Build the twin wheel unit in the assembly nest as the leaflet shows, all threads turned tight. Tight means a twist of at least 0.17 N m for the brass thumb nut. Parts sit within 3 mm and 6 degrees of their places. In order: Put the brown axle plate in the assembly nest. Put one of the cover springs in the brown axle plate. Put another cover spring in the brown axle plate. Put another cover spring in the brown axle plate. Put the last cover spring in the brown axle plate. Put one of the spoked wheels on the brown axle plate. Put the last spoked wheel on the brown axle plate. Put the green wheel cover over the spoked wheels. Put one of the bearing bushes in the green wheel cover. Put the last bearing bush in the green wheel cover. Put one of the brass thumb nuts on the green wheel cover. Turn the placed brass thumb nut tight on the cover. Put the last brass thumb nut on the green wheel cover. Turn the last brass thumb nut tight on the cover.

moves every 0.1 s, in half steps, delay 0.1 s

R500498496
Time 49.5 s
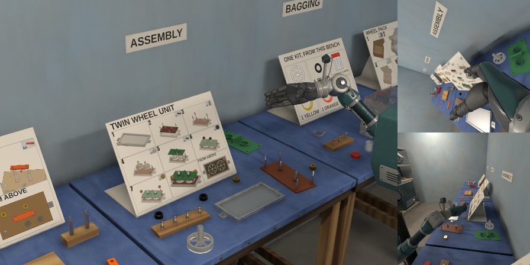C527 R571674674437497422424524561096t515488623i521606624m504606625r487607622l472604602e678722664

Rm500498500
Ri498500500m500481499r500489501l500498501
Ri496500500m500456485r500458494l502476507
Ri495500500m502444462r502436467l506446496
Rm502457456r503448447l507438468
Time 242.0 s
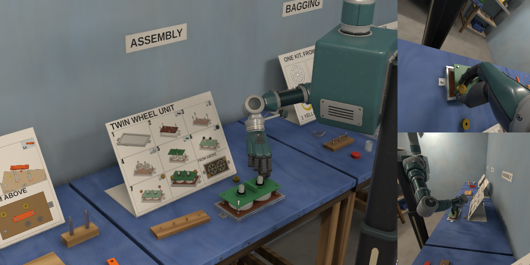C527 R551727636498600499516500401020t515529625i524565625m507564626r490540566l479540559e622663672

R502500498500524500500t500504499i499500500m500498499
R500500498500544500500t501516497i499496499m500493498r500500499l500500499
R500500498500552502500t502525493i499492497m500489496r500500497l500500497
R502500496500554502500t503526491i499490496m499489495
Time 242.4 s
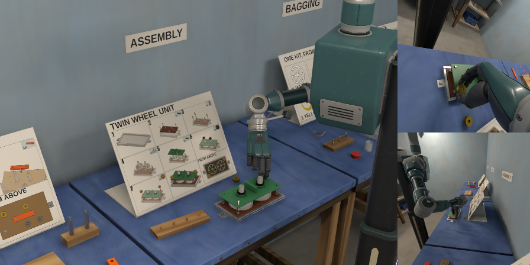C527 R551727636499600499498499400018t514530625i523563625m506563625r490540566l479539559e627662672

R500500496500556500500t505527490i498488496m499487495r500500497
R498498496500556500500t508529488i497488496m499485493r500500497l501501498
R498498496500554500500t511530488m500484493l501501498
R500498496500550500500i497487495m500486493r500500497l501501498
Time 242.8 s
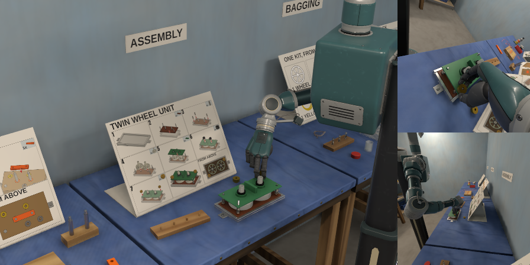C527 R551727636498600500459499409015t509532624i524562625m506562625r490540562l479540556e637659671

R502500496500532500500t512529488i498486495m499487494r500500497l500500498
hold
Rt515529488i497486495m499487494r500501497l500500498
hold
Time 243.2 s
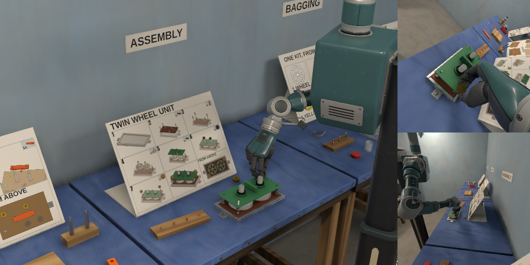C527 R551727636498600499438498421012t509533624i525562625m505560624r490540559l479540553e642658670

Rt511522492i497488496m500492497r500501499
R503498492502498500500t503508498i499496499m500497499r500500501l500500501
R503498492502492500500t499500500i501500500m500501500r500499501
R502498494500466500500t500499500i500501500m500501500r500499501
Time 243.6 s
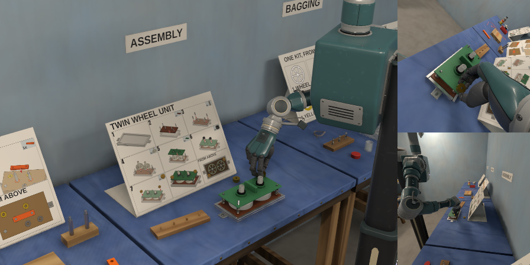C527 R551727636498600500438499421013t509533624i525563625m505560624r490541557l479541552e642658670

R502500496500440500500t500499500i500502500m500502500
R502500496500428500500t501499500i500503500m500502500
R502500498500426498500t502495500i500505500m500505500r500500501l500500501
R500500498500426498500t504495500i499503500m501507500r500500503l500499504
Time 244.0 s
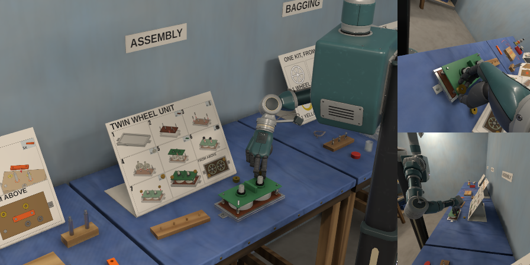C527 R551727636497600500471499404019t509529624i525565625m505563625r491540558l478541553e634660672

R500498498500432500500t506495500i499502500r500499504
R500498498500458500500t504499500m501503500l501499504
Rm501501501r500500502
Rr500500502l500500502
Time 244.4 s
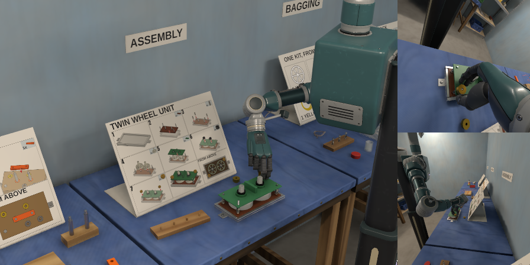C527 R551727635498600499516499401029t514524624i524568625m506569625r491539562l478539557e623662672

Rm500499500l500500502
Rr500500502
Rt501503500i499497500m500497500r499501502
Rt501505500i499495500m500495500
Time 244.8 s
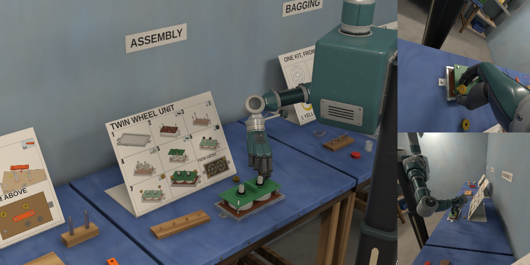C527 R551727635498600499517499401028t514525624i524568625m506568625r491539565l479539559e622662672

hold
Rt500504500i500495500m500495500
R500500496502502500500t500499500i500495500m500495500
Rt500505499i500497499m500498499
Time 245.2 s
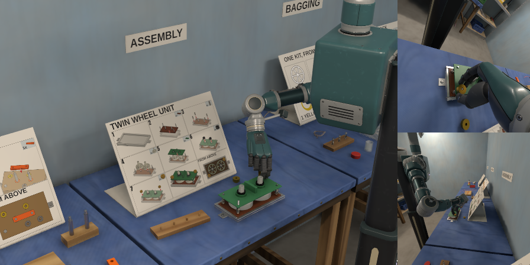C527 R551727635498600499516500401020t515528625i524563626m506563626r490540566l479539560e622662672

R500500498500504500500t502517495i499493498m500494497r500501498l500500498
R500500500500522500500t503529490i498489496m499490495r500500497l501500497
R500500498500542500500t503530488i498487495m499488494
R500500496500550500500t503529488i498485494m499487494r500500497l501501497
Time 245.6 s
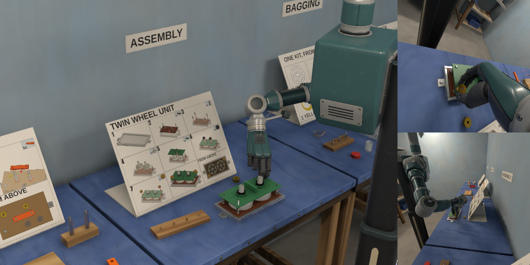C527 R551727636498600500504500400016t515531624i524562625m506562625r490540564l479539558e624662672

R500500496500550500500m500486494r500500497
R498500496500552500500t507528489i497486495l500500498
R498498496500552502500r500501497l500500498
R500498496500552502500t511529489i497488496l500500498e547492490
